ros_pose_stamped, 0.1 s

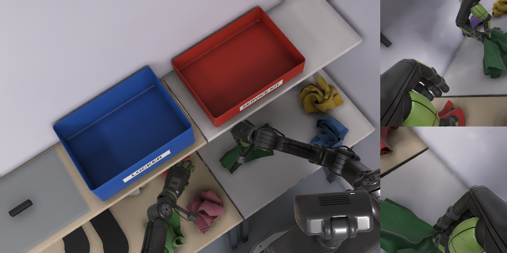R 503 -57 72, 1 0 -100, 98 18 1, 0, tips 16 34 123, 21 47 124, 4 44 124, -12 48 120, -28 86 110. L 494 176 106, 24 -35 -91, -52 74 -42, 38, tips 15 -20 124, 20 -73 126, 4 -73 125, -12 -73 122, -27 -76 109. Base. Camera -57 321 1932, 36 -13 -92, -55 -83 -10
right_pose: {position: {x: 0.5029, y: -0.0569, z: 0.0724}, orientation: {x: 0.640, y: 0.768, z: 0.002, w: 0.003}}
right_gripper: {position: 0.0000}
right_thumb: {thumb_x: 0.0156, thumb_y: 0.0341, thumb_z: 0.1227}
right_index: {index_x: 0.0208, index_y: 0.0467, index_z: 0.1244}
right_middle: {middle_x: 0.0040, middle_y: 0.0443, middle_z: 0.1243}
right_ring: {ring_x: -0.0120, ring_y: 0.0483, ring_z: 0.1195}
right_little: {little_x: -0.0279, little_y: 0.0865, little_z: 0.1100}
left_pose: {position: {x: 0.4940, y: 0.1756, z: 0.1058}, orientation: {x: -0.292, y: 0.932, z: -0.206, w: 0.065}}
left_gripper: {position: 0.0377}
left_thumb: {thumb_x: 0.0153, thumb_y: -0.0202, thumb_z: 0.1242}
left_index: {index_x: 0.0205, index_y: -0.0727, index_z: 0.1255}
left_middle: {middle_x: 0.0040, middle_y: -0.0731, middle_z: 0.1255}
left_ring: {ring_x: -0.0125, ring_y: -0.0731, ring_z: 0.1220}
left_little: {little_x: -0.0273, little_y: -0.0755, little_z: 0.1091}
base: {forward: 0.0000, left: 0.0000, turn_left: 0.000}

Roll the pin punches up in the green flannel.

right_pose: {position: {x: 0.5027, y: -0.0570, z: 0.0763}, orientation: {x: 0.640, y: 0.768, z: 0.002, w: 0.003}}
right_thumb: {thumb_x: 0.0186, thumb_y: 0.0602, thumb_z: 0.1108}
right_index: {index_x: 0.0187, index_y: 0.0290, index_z: 0.1152}
right_middle: {middle_x: 0.0046, middle_y: 0.0378, middle_z: 0.1203}
right_ring: {ring_x: -0.0121, ring_y: 0.0480, ring_z: 0.1194}
right_little: {little_x: -0.0277, little_y: 0.0889, little_z: 0.1089}
left_pose: {position: {x: 0.4939, y: 0.1757, z: 0.1059}, orientation: {x: -0.292, y: 0.932, z: -0.206, w: 0.065}}
left_gripper: {position: 0.0383}
left_thumb: {thumb_x: 0.0147, thumb_y: -0.0192, thumb_z: 0.1244}
left_index: {index_x: 0.0205, index_y: -0.0728, index_z: 0.1255}
left_middle: {middle_x: 0.0041, middle_y: -0.0734, middle_z: 0.1254}
left_ring: {ring_x: -0.0124, ring_y: -0.0732, ring_z: 0.1220}
left_little: {little_x: -0.0270, little_y: -0.0758, little_z: 0.1090}
base: {forward: 0.0000, left: -0.0001, turn_left: 0.000}
